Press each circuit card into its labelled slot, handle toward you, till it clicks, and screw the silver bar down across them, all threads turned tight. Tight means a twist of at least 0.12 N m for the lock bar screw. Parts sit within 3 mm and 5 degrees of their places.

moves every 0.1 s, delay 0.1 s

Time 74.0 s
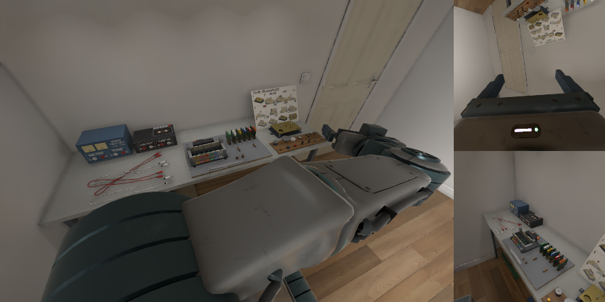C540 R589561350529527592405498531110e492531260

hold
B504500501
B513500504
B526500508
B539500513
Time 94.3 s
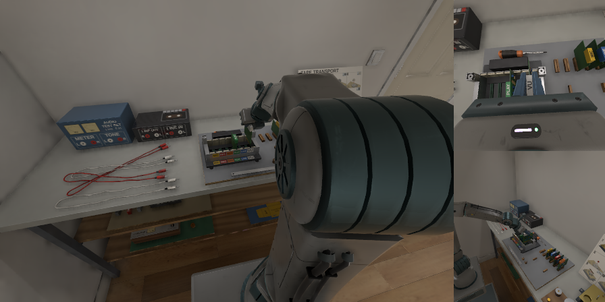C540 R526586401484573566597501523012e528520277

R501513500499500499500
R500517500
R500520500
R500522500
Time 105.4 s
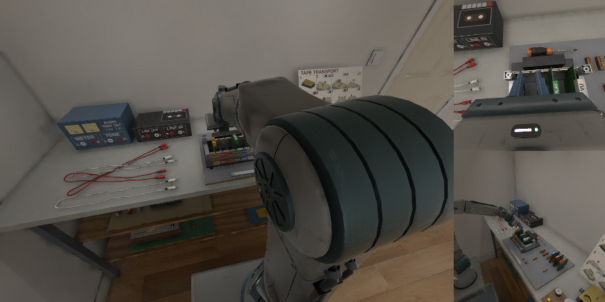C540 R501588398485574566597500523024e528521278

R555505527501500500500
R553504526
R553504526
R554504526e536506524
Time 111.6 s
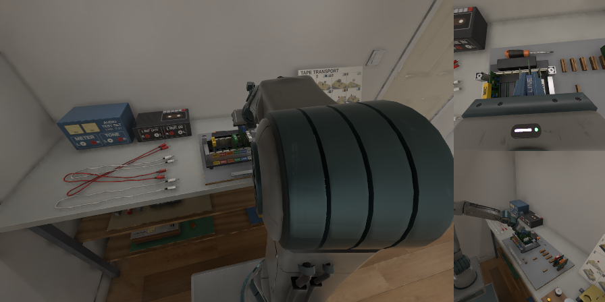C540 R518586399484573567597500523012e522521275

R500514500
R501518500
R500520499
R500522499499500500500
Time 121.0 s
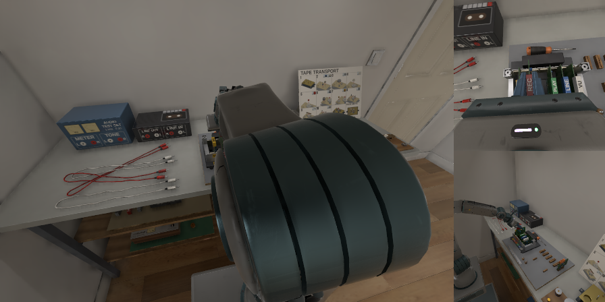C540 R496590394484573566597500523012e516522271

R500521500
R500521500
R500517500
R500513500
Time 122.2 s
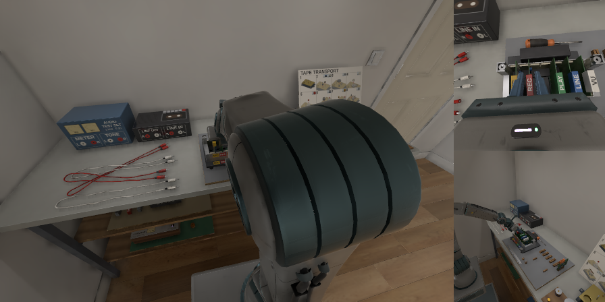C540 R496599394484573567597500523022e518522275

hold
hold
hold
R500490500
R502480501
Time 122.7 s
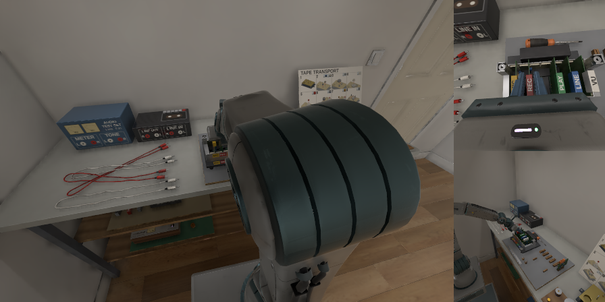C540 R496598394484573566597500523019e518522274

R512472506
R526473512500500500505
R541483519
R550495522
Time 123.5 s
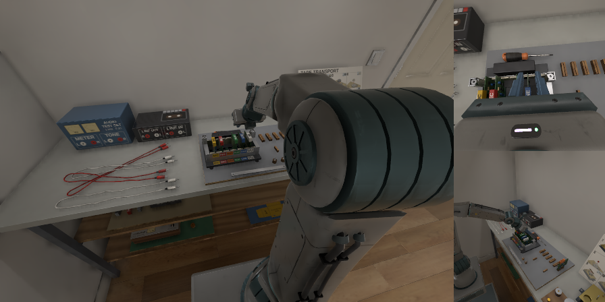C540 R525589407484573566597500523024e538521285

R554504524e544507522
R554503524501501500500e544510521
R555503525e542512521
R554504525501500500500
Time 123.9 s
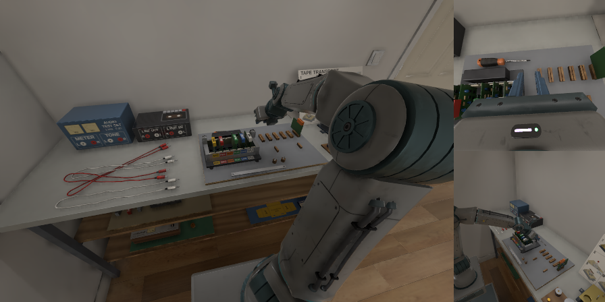C540 R544590416484573567597500522024e551523291

R554504525
R555504524
R554503525
R553503525
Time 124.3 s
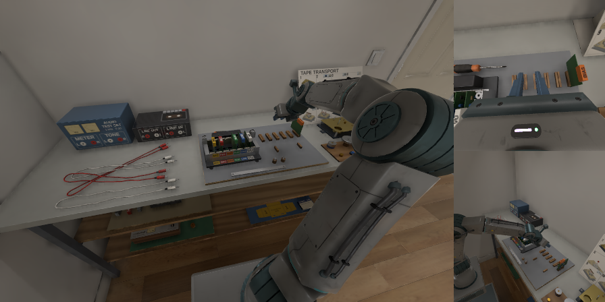C540 R569591427484572567597500523024e570532303

R553503525
R551503523
R540502519501500500500
R527502513
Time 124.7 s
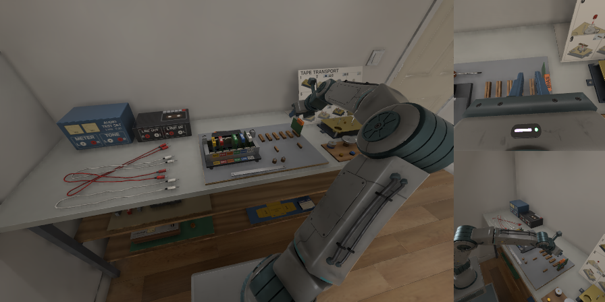C540 R587593436484572567597500522024e579540310

R513500506
R505500502
hold
hold
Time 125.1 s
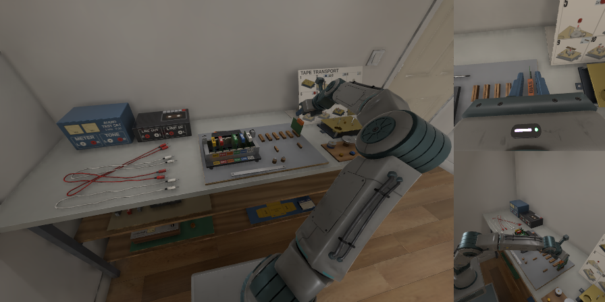C540 R595593439484572568597500522024e583544314

hold
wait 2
R500508500
R500517499
R500523499
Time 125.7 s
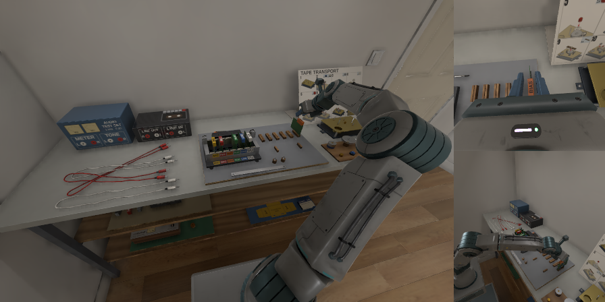C540 R595596439484572568597500522024e584544314

R500520500
R500512500
hold
hold
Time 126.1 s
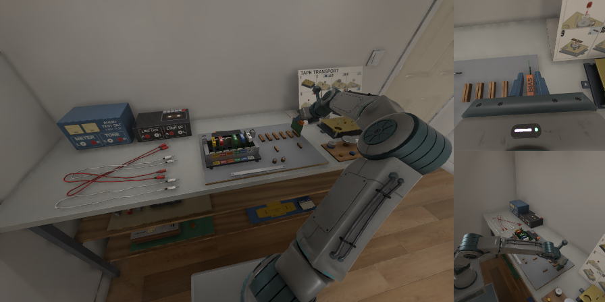C540 R595602439484572568597500522024e585545314

R500500500500500500476
hold
hold
hold
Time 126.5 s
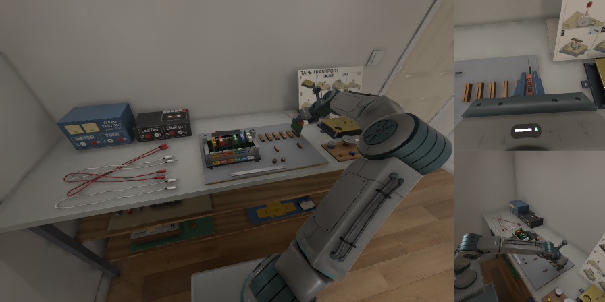C540 R595602439484572568597500522012e585545314

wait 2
R500491500
R500480500
R500463500
R498452500
R491446497
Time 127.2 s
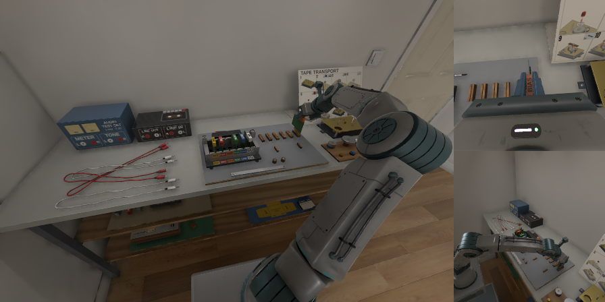C540 R595592439484572568598500522012e582543313

R481451492
R467466484e480480482
R456482479
R450495475
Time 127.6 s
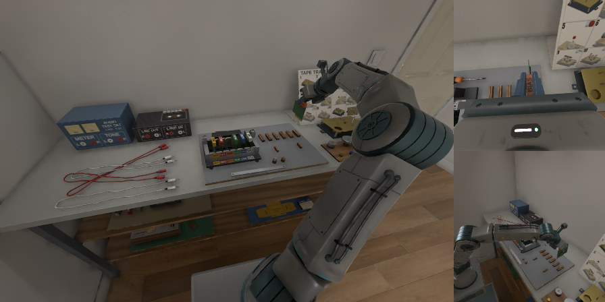C540 R588576436484572568597500522012e576538310

R447499475
R447500475
R448500475
R448500475
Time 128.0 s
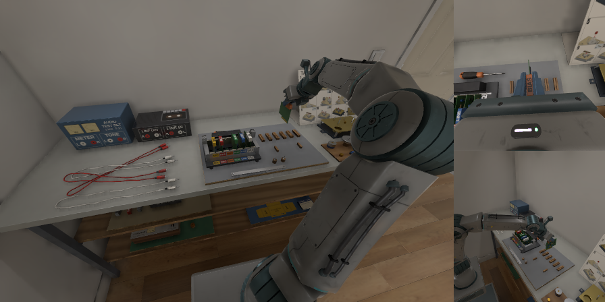C540 R567574426484571568597500522012e563528299

R448500475
R448499475
R448499475
R448499475
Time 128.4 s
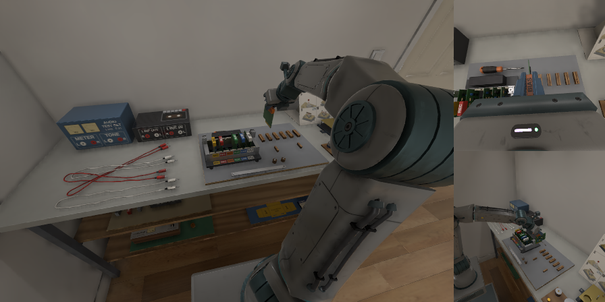C540 R544574415484572568597500522012e543521286

R447500475
R447499475e450500476
R448499475e451503475
R449500476
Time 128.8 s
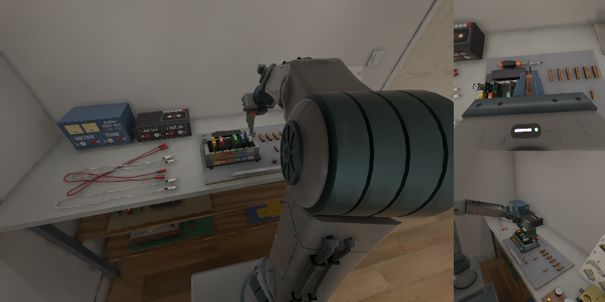C540 R522574405484572568597500523012e522521276

R451503477
R464513483
R478524490
R491528496
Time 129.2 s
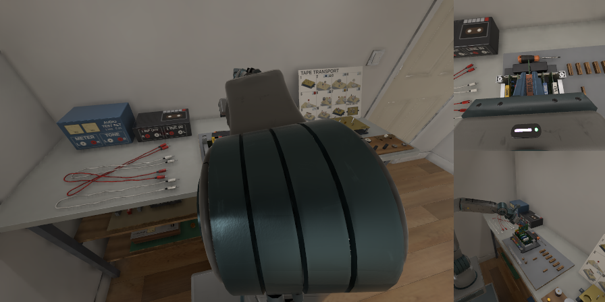C540 R505578396485572568597500523012e513523270

R497524499
R500514500
hold
hold
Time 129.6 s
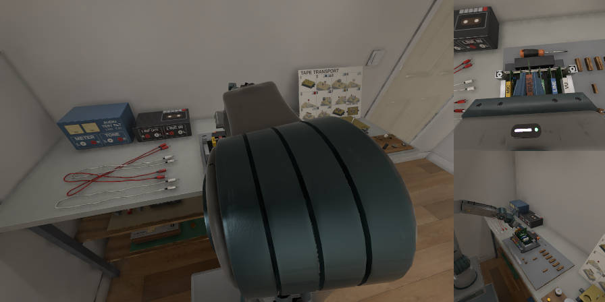C540 R504586396484572567597500523012e515522270

hold
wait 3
R501503500499500500500
R501508500e499500504
R501514500
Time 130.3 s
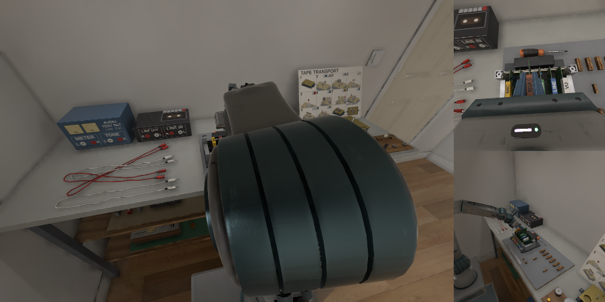C540 R504587396484573567597500523012e515522271

R500517500
R500520500499500500500
R500521500
R500520500
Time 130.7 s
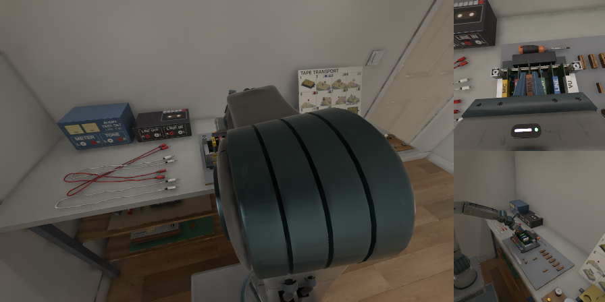C540 R504593396484573567597500523012e517522274

R500516500
R500514500
R500512500
R500510500
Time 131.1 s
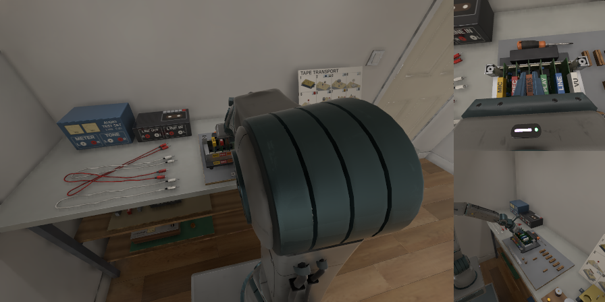C540 R504598396484573567597500523012e519521276

hold
hold
R500504500
R500501500499500500510
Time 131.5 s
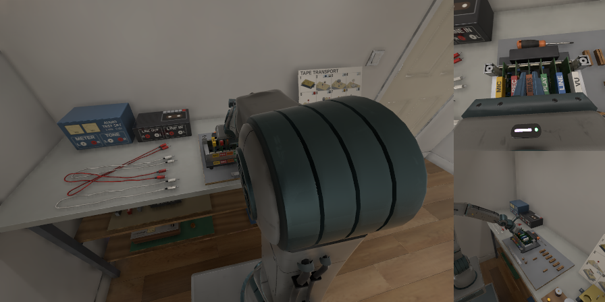C540 R504598396484572567597500523012e520521276

R500500500499500500507
hold
hold
hold
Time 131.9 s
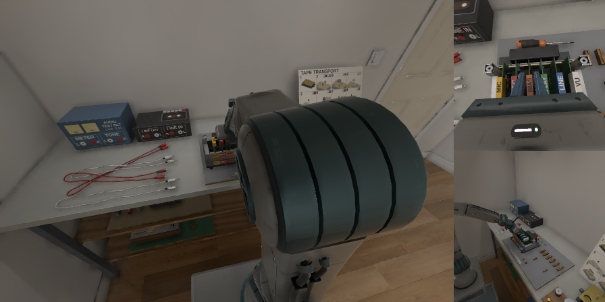C540 R504598396484573567597501523019e520521276

hold
R500492500
R502483499500499499500
R508474494498494494500
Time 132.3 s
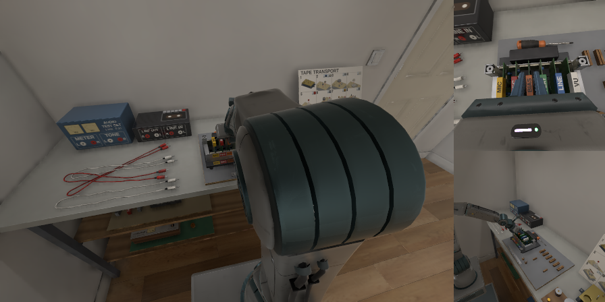C540 R504597396484573566597501523019e519522275

R517472486495487488507
R529481476490477480500e496501489
R539495468487468474500e502500494
R545504464484462472500
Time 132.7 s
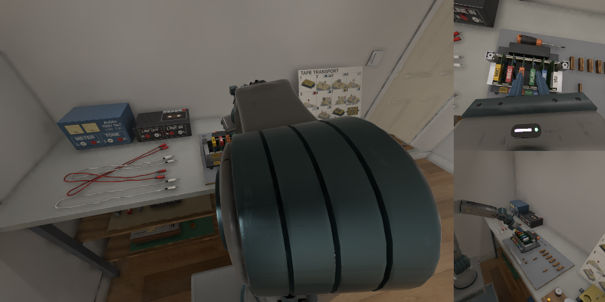C540 R514588387487584553584481551026e517522270

R546508463483460474500
R543517465483458477500
R538528469482457481500
R527540476481456484500
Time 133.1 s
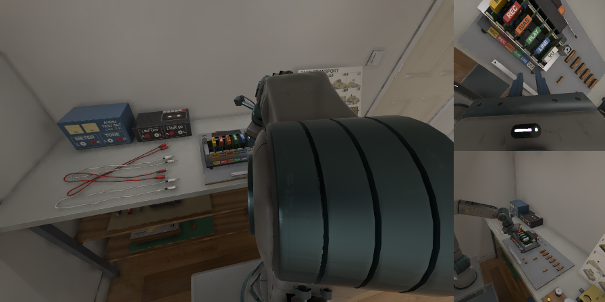C540 R531594374493596527535477591026e524521272

R518546483481457487500
R509540490484464491500
R505527493488474495500
R502513497494486497500
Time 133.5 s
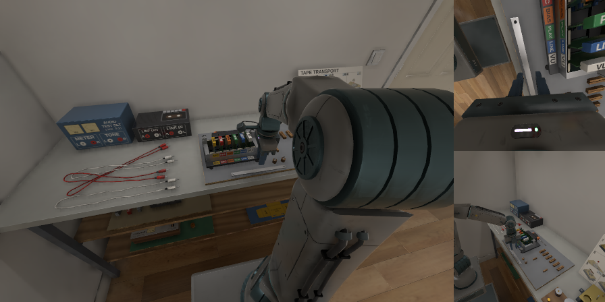C540 R536609369499600503484497599026e536521284

hold
hold
hold
hold
hold
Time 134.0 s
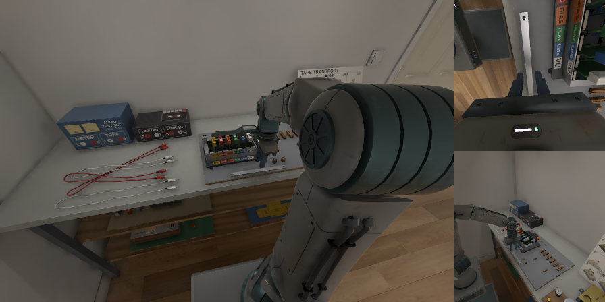C540 R536610369500600501479499598026e537521285

hold
R500507499499500500500
R500514499
R500519499
R500519500
R500517500
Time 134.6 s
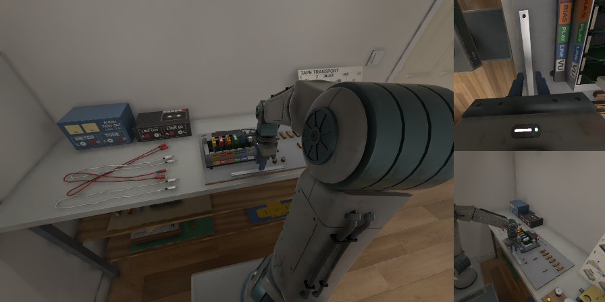C540 R536616368500600500479500598026e539521288

R500513500
R500507500
hold
hold
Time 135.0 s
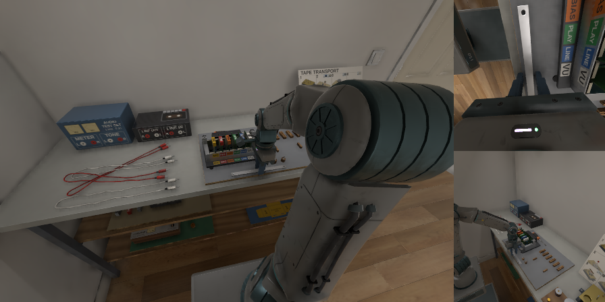C540 R536620368500600500479500598026e541522289

R500500500499501500474
hold
R500500500500500500500
hold
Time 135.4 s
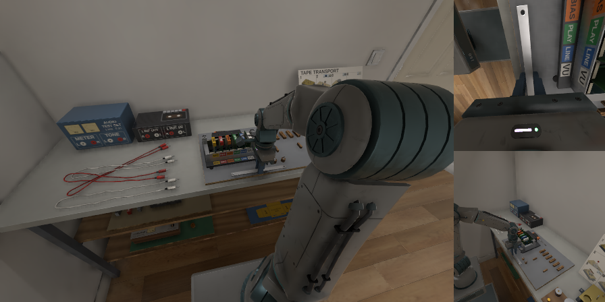C540 R536620368500600500480500598015e541522290

hold
hold
R500492500
R500481500
R500464500
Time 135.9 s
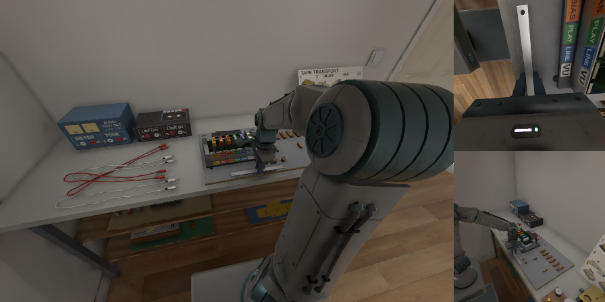C540 R536619368500600500480500598015e540521288

R500452501
R498445503
R494447507500500501500
R483460520501500501500
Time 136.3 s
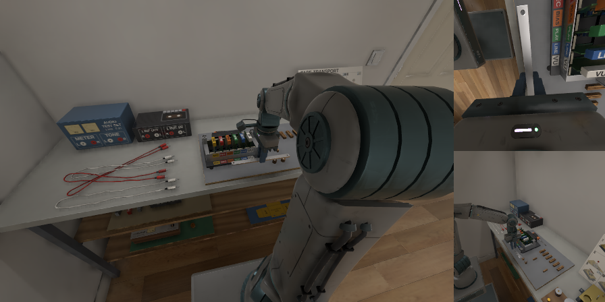C540 R536602369500600500480500598015e535521283

R472475533502499501500
R465489542503499501500e527507538
R463497544504499501500
R463500545505500501500
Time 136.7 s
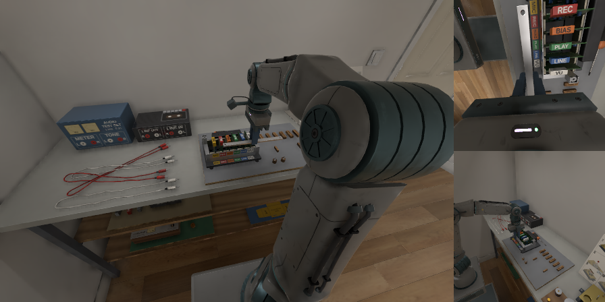C540 R527590379499600502479497598015e541522291

R461502545504499501500
R463502542504499501500
R469504537504499501500
R479509524
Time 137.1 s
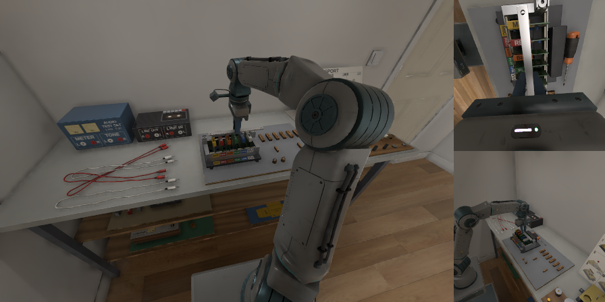C540 R510591399497600508478491597015e546530314

R490514512
R498510503
R500504500
hold
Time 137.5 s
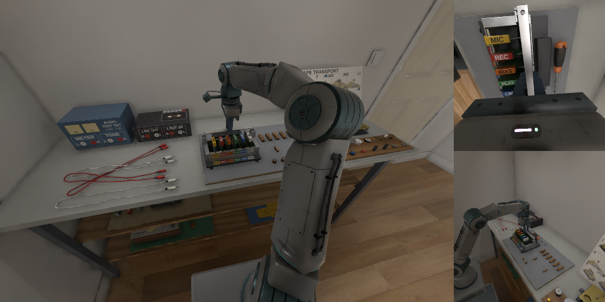C540 R506595404497599510478490597015e546532318

hold
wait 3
R501504500
R501508500501500500500
R501509500
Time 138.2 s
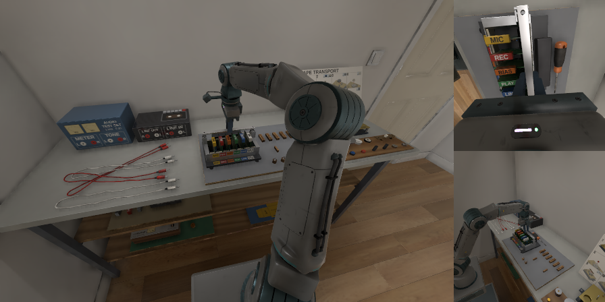C540 R506596404497599510478489597015e546532318

R501506500
R500505500
R500504500
R498502500
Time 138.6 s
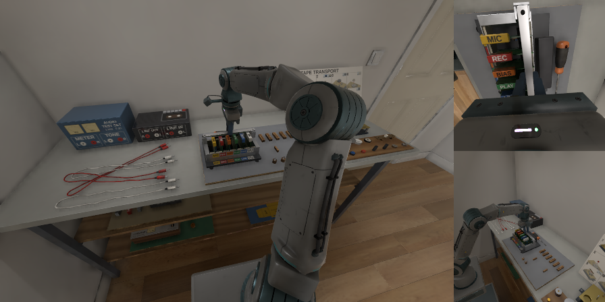C540 R506598404497599511478489597015e546532318

R497502500
R497502499
hold
R500501498
